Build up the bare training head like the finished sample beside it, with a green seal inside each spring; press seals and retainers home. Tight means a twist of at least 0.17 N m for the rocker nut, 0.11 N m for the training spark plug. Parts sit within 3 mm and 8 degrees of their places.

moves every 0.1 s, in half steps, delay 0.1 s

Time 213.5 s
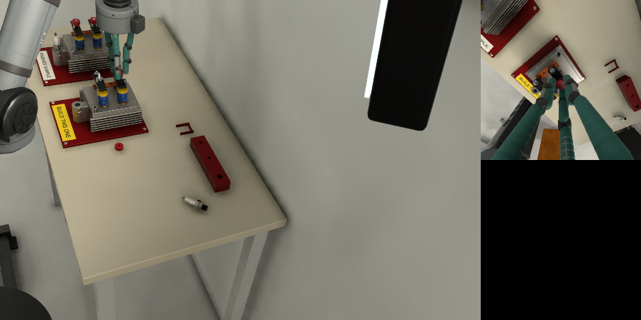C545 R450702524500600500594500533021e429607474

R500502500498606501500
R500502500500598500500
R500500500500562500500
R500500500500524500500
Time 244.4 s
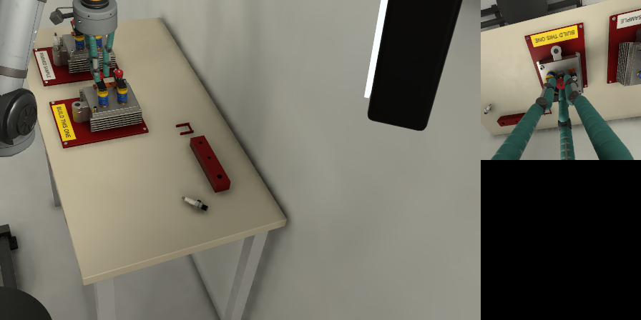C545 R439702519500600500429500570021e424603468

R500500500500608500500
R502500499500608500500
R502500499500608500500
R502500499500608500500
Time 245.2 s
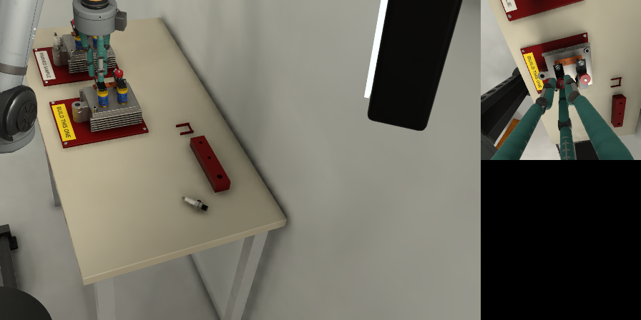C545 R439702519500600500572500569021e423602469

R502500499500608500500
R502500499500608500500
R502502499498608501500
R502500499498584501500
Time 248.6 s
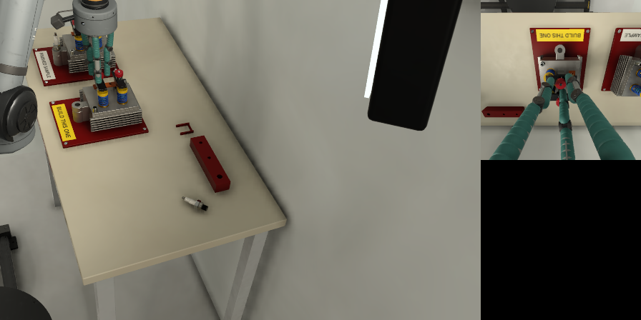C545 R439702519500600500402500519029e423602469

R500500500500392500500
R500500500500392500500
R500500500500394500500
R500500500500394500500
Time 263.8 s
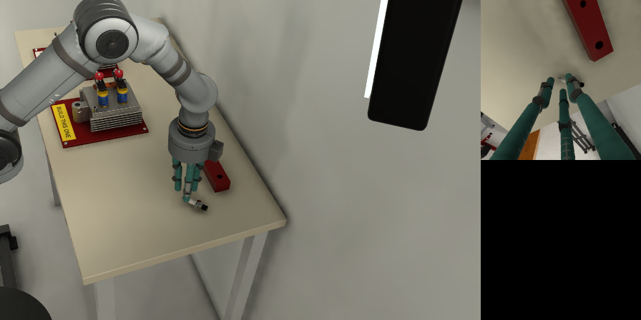C545 R502729449500600500581500558030e462615432

R498514501
R497530499
R497538499
R500534500500500500470
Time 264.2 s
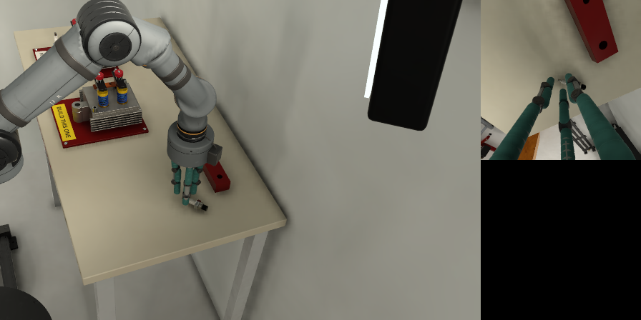C545 R502734449500600500581500558030e464617433

R500520500
R500506500
hold
hold
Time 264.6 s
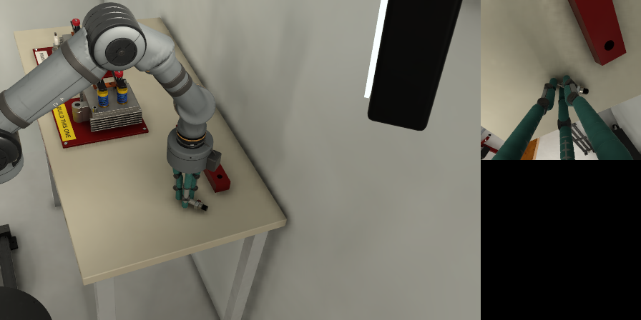C545 R501737449500600500581500558013e465619434

hold
hold
R500500500
hold
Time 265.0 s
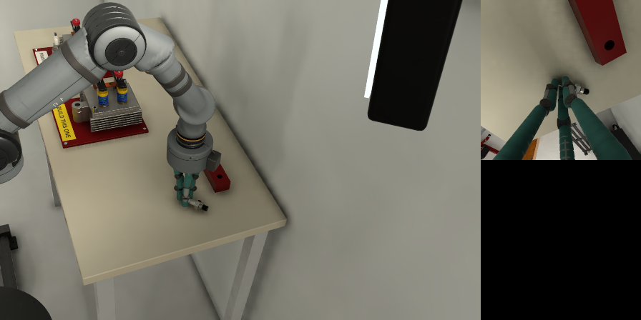C545 R501737449500600500581500558011e465619434

hold
R500496500
R498480501501500502500
R495462504503502503500
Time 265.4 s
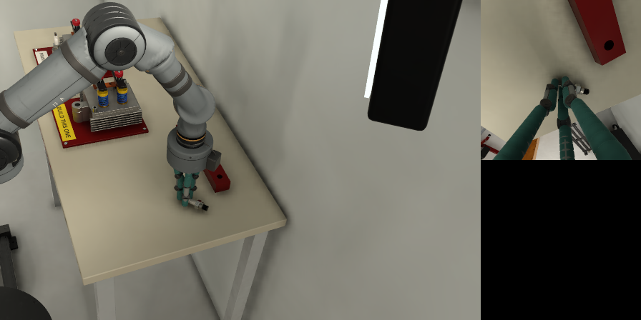C545 R501735449500600500581500559011e464618433

R486444512515510505500
R470432523527516509500
R451426539538522515500
R435428554544524519500
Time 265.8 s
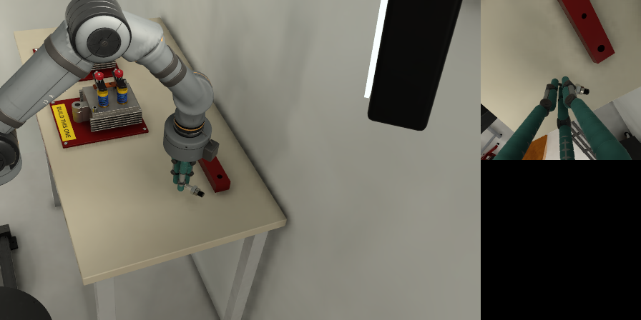C545 R495722454496598518587495549011e458610426

R425436565545524521500
R417444568545524525500
R413452569545524527500
R412458572546524529500e477496468
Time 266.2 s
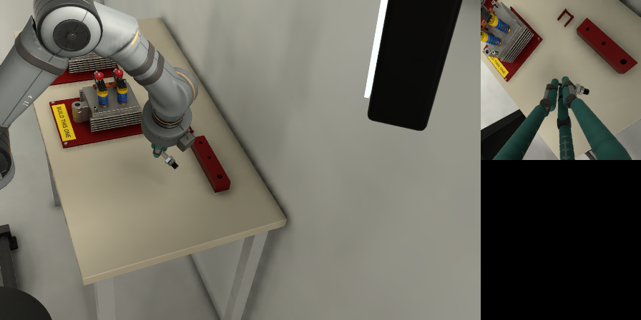C545 R479710468487586549595497531011e449604418

R412464572544522530500e486504480
R410468571543520532500e494512491
R410472572542518535500
R409478573542516535500
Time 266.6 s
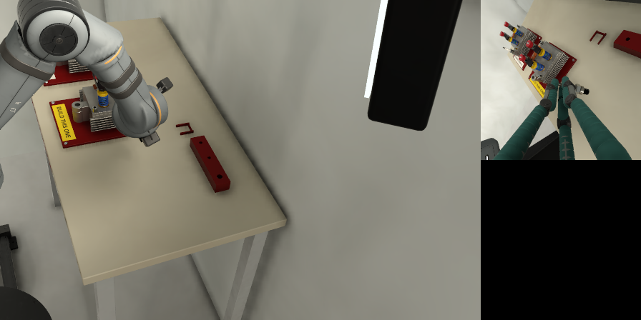C545 R462703482481566572598509518011e447604415

R408484571542514535500
R410488571541512538500
R410496571541510538500
R412504570541508538500
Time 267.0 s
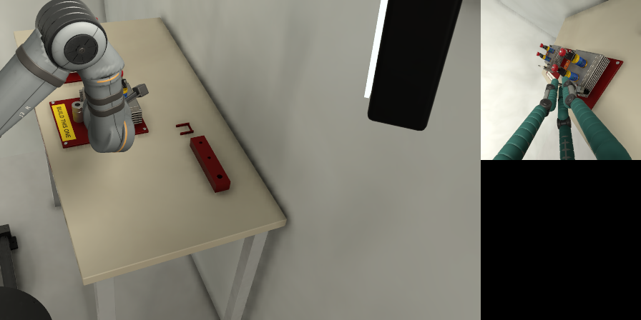C545 R441700499475532591594532514011e452618428

R421514560536506535500
R434526550530504533500
R452534532523502525500
R473538517515500516500
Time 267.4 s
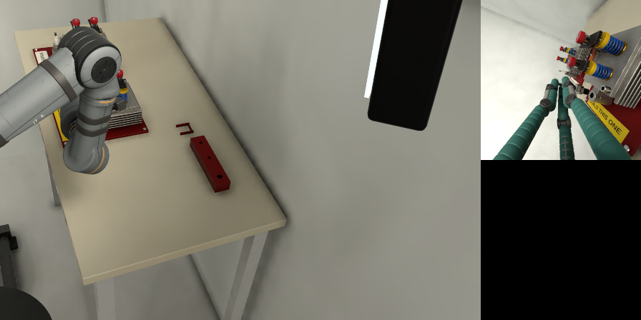C545 R427704510474504597585548520011e451643445

R487528505507500508500
Re493518499
R498502501
hold
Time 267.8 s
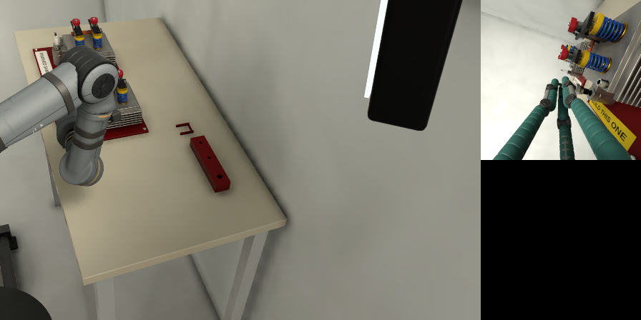C545 R425708511474500597584550522011e450650447

hold
R500500500
hold
R502502499503500503500
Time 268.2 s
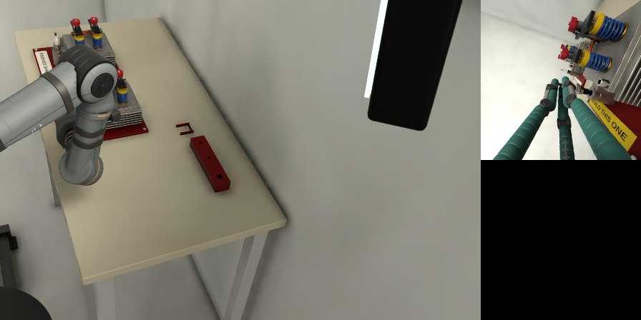C545 R425708511474500597584550522011e449649447

R502508499
R502510499503500503500
R500510500
R498512501
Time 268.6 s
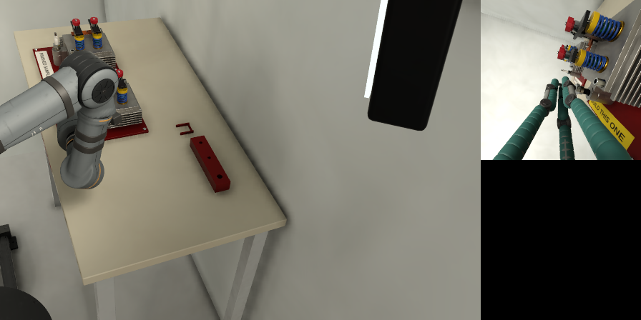C545 R425709511474498597583551523011e450653446

R500500500
hold
hold
hold
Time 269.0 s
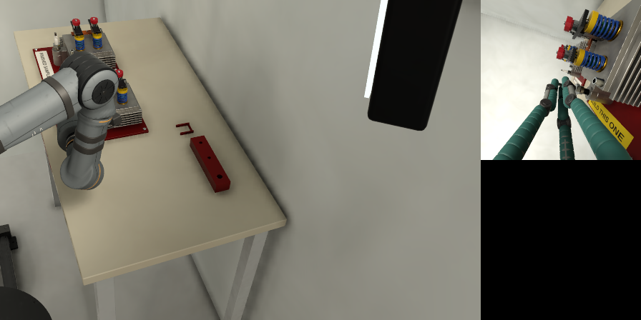C545 R425709511474498597583551523011e450653446

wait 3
R500498500
R500496500
R500500500
R497506499
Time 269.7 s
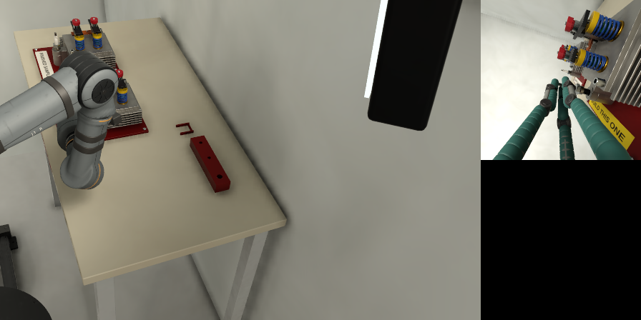C545 R425709511474498597583551523011e450653446

R500510500
R500512500
R500512500
R500512500
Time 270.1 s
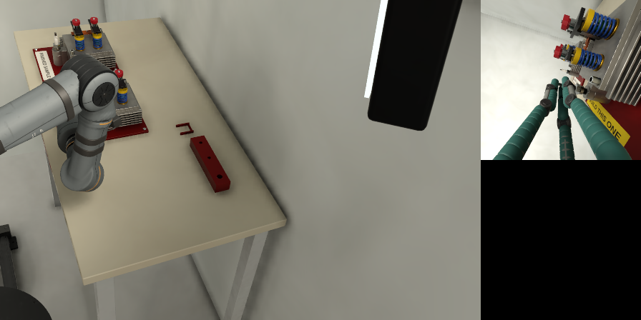C545 R425712511474498597583551523011e450655447

R500512500
R500500500
hold
hold
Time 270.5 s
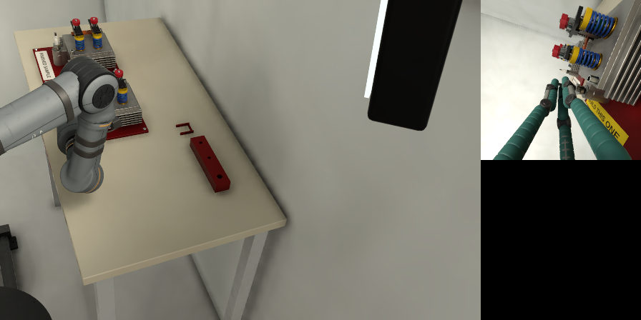C545 R425712511474498597583551523010e450655447

hold
hold
hold
R502500499500500500530
hold
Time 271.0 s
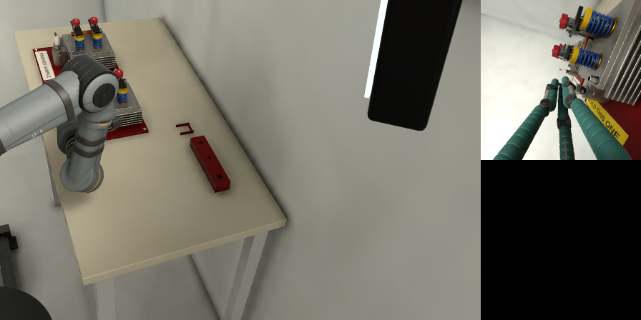C545 R425712511474498597583551523011e450655447

hold
hold
hold
hold
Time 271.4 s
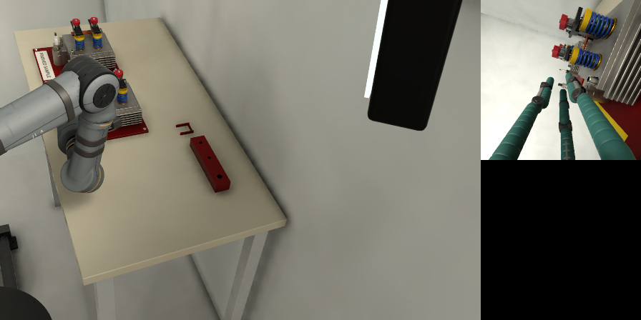C545 R425712511474498597583551523040e450655447

R500500500497500499500
R500498500490500497500
R500498500483500494500
R501496502473500491500
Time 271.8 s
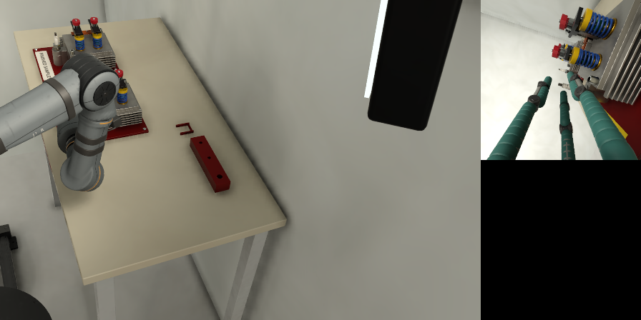C545 R425712511474501597583551522040e450653447

R499496503464500491500
R497494503457500489500
R497494503452498487500
R499496503447498485500e428354477
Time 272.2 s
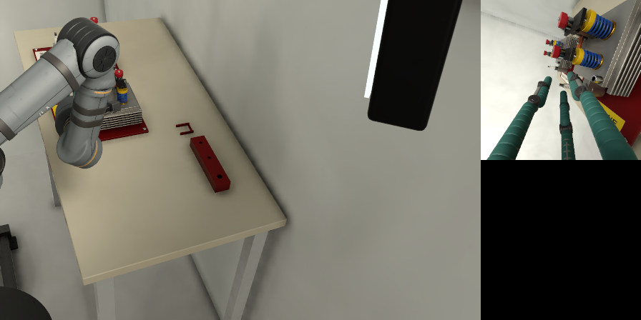C545 R425710511475531592587549507040e448626451

R499498503444500484500e400368449
R499494498442502484500e403386451
R497496497442502484500e422414471
R503502503452502487500
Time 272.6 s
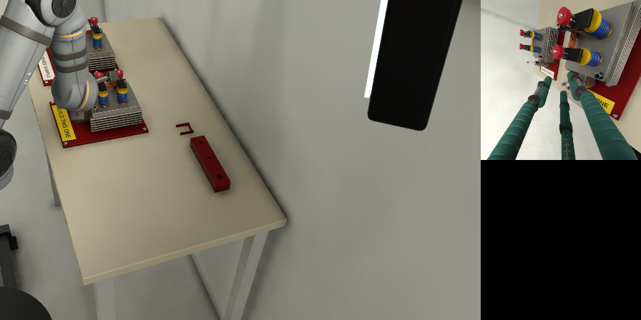C545 R424710511480567571592539490040e429602442

R503500503463502489500
R503502501468500489500
R503502501470496488500
R501504504473488485500
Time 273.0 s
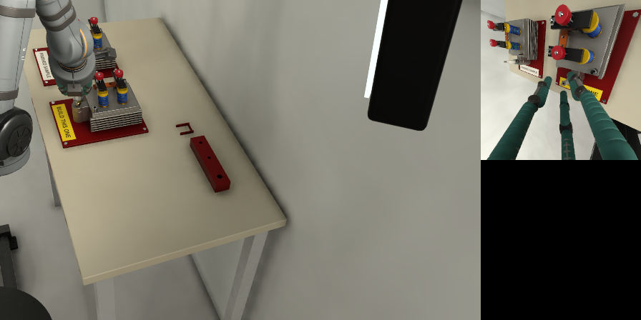C545 R425709511486585550594527480040e423595447

R499504503475478482500
R497504499477472481500
R499504498477468481500
R499506498475446475500
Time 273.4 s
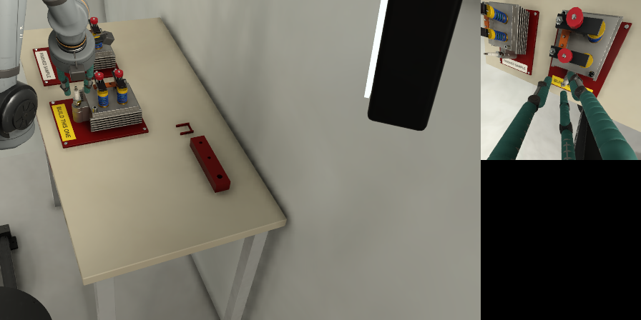C545 R425709512490594534599513493040e417593455

R499508498473420470500
R501508497473402470500
R501506497473394474500
R501504497477392481500
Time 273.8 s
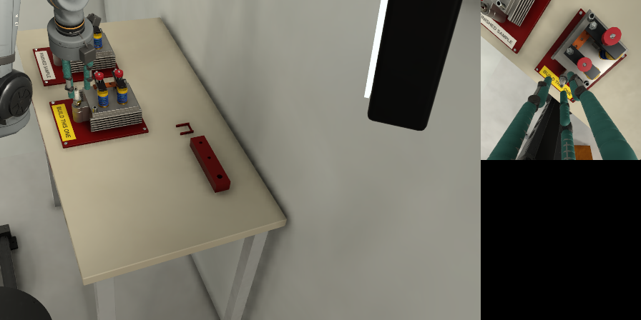C545 R425710512496599512587497550040e413595466

R501502497482392488500
R501502497491392493500
R499502498497392497500
R500500500500392500500
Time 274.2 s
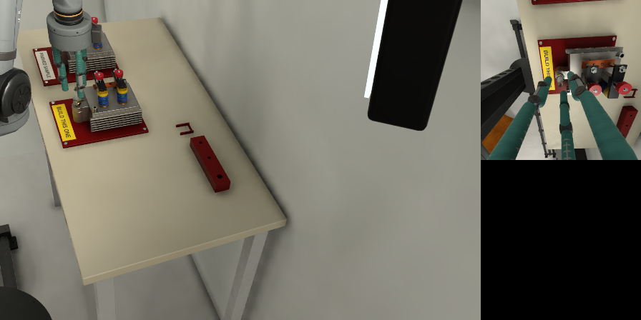C545 R425711512500600500523500597040e413597470

R500500500500394500500
R500500500500392500500
R500500500498392501500
R500500500498392501500
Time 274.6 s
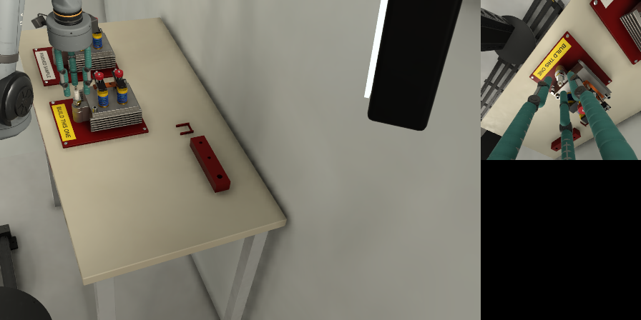C545 R425710512501600500446500584040e415597469

R500500500500392500500
R500500500501392502500
R499500498500392500500
R500502500500394500500
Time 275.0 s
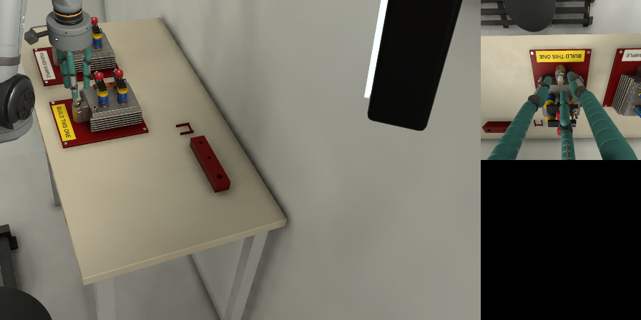C545 R425710512500600500405500530040e415598469

R500500500500394500500
R500500500500416500500
R500500500500446500500
R500500500500474500500
